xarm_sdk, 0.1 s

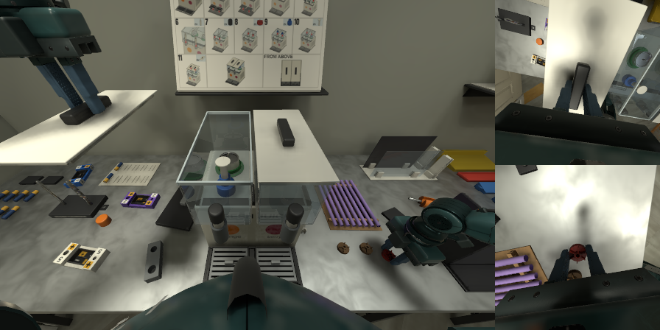R 307 -428 8, -1 0 -100, -100 0 1, 31. L 395 276 421, 0 -1 -100, 0 -100 1, 21. Base. Head 0 41. Camera 114 0 531, 75 0 -66, 0 -100 0
right.set_servo_cartesian([306.5, -428.0, 7.5, 179.6, 0.0, -89.9])
right.set_gripper_position(241)
left.set_servo_cartesian([394.9, 276.2, 421.0, 179.5, -0.3, 0.1])
left.set_gripper_position(165)
base.move(0.0, 0.0, 0.0)
head.move(-0.1, 41.3)

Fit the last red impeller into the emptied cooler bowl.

right.set_servo_cartesian([306.5, -428.0, 22.5, 179.6, 0.0, -89.9])
right.set_gripper_position(0)
left.set_servo_cartesian([394.8, 276.1, 421.6, 179.5, -0.3, 0.1])
left.set_gripper_position(0)
base.move(0.0, -0.1, 0.0)
head.move(0.0, 41.3)
